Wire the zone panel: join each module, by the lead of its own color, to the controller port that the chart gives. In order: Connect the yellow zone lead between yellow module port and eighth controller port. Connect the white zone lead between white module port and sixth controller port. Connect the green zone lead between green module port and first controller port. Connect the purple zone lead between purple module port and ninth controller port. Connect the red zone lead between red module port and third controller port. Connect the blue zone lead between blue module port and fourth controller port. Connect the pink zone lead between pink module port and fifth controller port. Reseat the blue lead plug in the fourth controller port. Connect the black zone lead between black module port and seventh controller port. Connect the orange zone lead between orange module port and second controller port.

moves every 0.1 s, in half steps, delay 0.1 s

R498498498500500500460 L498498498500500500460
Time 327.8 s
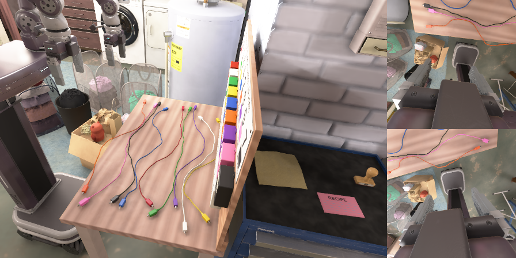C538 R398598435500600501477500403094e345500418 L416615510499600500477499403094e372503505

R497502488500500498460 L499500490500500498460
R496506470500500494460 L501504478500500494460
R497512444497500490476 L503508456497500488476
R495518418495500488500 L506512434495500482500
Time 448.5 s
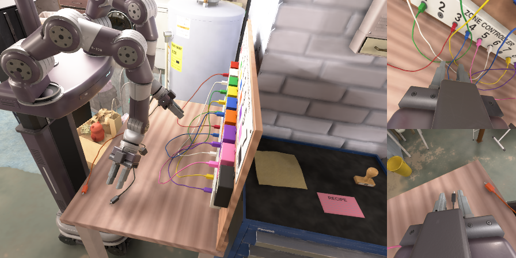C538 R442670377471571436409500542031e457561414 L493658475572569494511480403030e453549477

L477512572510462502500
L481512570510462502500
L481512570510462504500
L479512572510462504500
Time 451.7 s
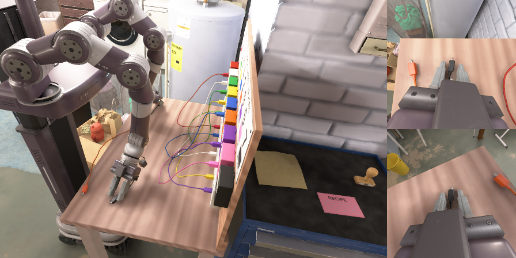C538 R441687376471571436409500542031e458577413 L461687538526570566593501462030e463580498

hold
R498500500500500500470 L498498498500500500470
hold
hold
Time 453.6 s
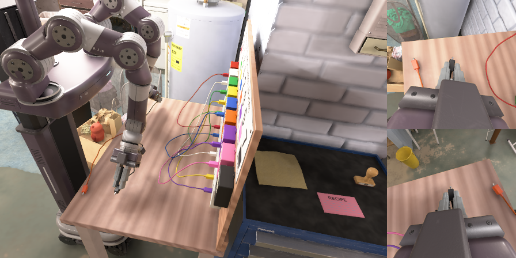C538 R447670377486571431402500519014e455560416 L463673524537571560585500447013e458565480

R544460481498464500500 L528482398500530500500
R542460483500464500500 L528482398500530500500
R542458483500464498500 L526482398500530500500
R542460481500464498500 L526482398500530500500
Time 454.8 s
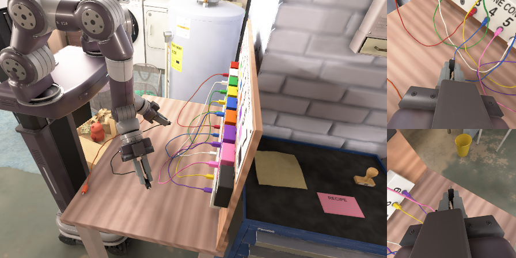C538 R475645364541571443419500441014e443535398 L480662457567571523532501405013e437552447

R534460485500464500500 L518482398498532500500
R532460487500464500500 L518482398498530500500
R530460486500464498500 L522484400500530500500
R532460487500464498500 L538494409500528500500
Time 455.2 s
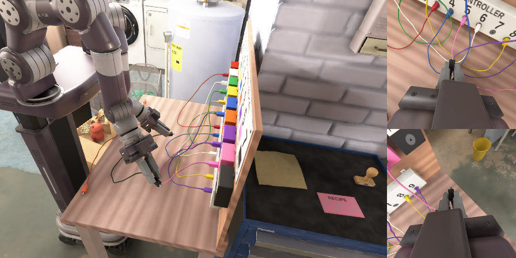C538 R483636360555571456437500422014e435528390 L484659435570571508510501400013e435550443

R534462485500466500500 L555506421498526500500
R540468485500466500500 L571518439498522500500
R550472487500466500500 L585524455498518498500
R562482485500470500500 L589528467498514498500
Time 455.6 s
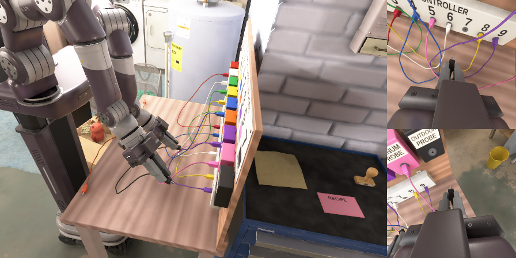C538 R491629356565571471460500408014e431524384 L497661418570571495492501400013e442557443

R570490485500474500500 L586530475498512500500
R570498485500478498500 L580528481498508500500
R568502489500482498500 L572524487500506500500
R556504493500488498500 L558520493
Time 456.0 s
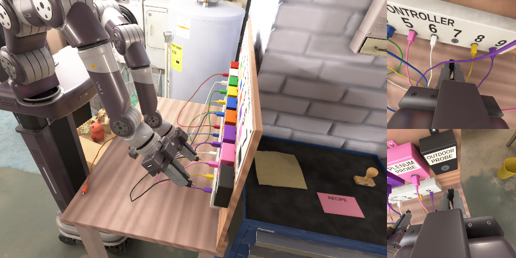C538 R507628352569571484477500403014e437529379 L515668412570571490484501401013e452568445

R542502495500490498500 L542514499
R522498500 L522506502
R504498502
hold
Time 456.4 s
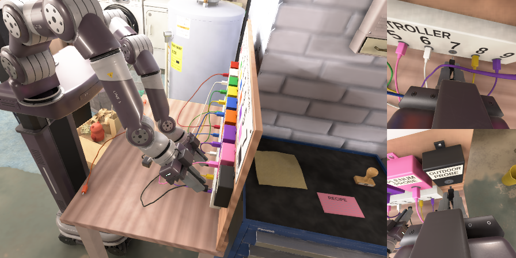C538 R515629351570570488483500401014e440531377 L523671410569571489483501401013e454573446

hold
hold
hold
R500496506 L498498506
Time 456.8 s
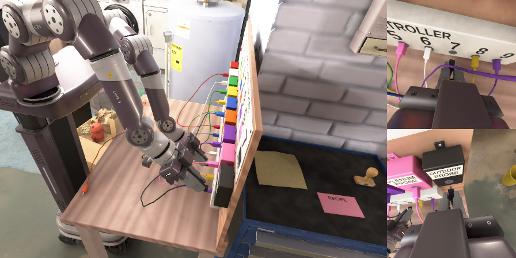C538 R515629351570570488483500401014e440531377 L523671411570571489483501401013e454573446

L498498506
R498496506
R498498504
hold
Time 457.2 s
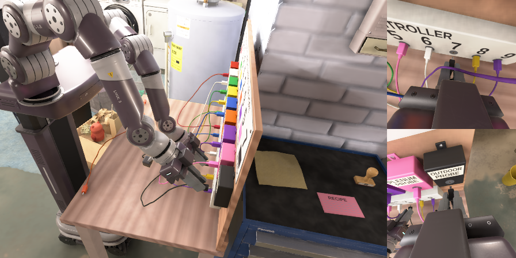C538 R515629351570570488483500401014e440531378 L523671411570571489483501401013e455573446

hold
R502496502 L502498502
R504496502 L504496500
R506496502 L508496500
R506498500 L510498500
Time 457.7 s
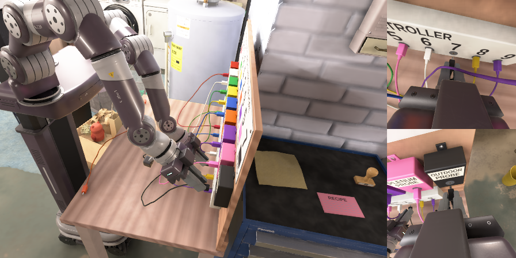C538 R516628351570570488483500401014e440531378 L524671411570571489483501401013e455573446

R508498500 L510498500
R510496500 L510498500
R512496500 L512496500
R514498500 L516496500
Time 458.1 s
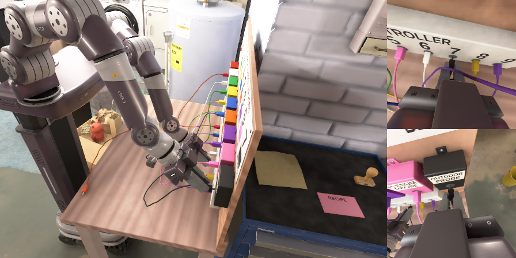C538 R518628351570570488483500401014e441532377 L526671410569571489483501401014e456575447

R524498498 L526496498
R534498497 L534498497
R534498497 L536498497
R530498496 L532498496
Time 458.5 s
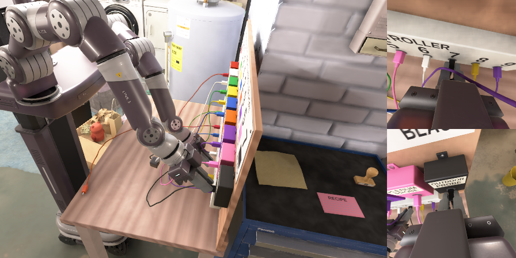C538 R520628351569571488483500401014e443534377 L528671410568572489483501401014e458577447

R530498496 L532498496
L532498496498500496500
hold
R532498496
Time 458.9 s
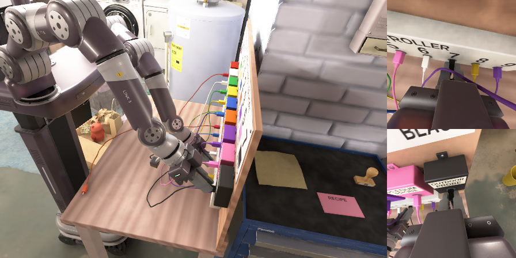C538 R520628351569572488483500401014e444534377 L528671410568573489483501401013e458577447

R532498497
R530498496 L532498499
R518498498 L518498500
R504498502 L506498502
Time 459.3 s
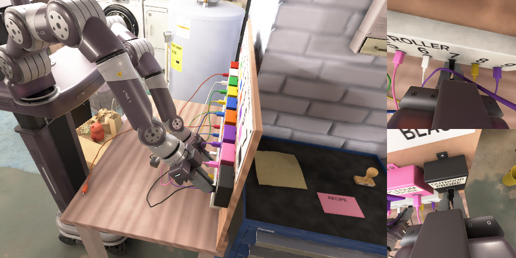C538 R520628351569572488483500401014e444534377 L528671410568573489483501401013e458577447

R498498502 L500498504
R496498504 L496498504
R496498504 L496498506
hold
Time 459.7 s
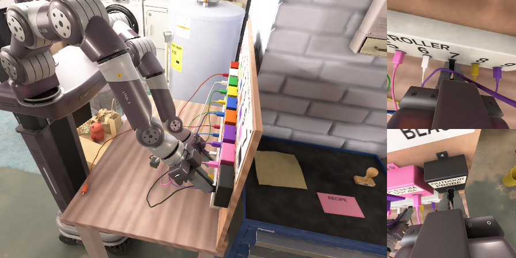C538 R520628351570570488483500401014e442533377 L528671410569571489483500401013e457575447

hold
R496498504500500500517 L496498506500500500517
hold
R496496504
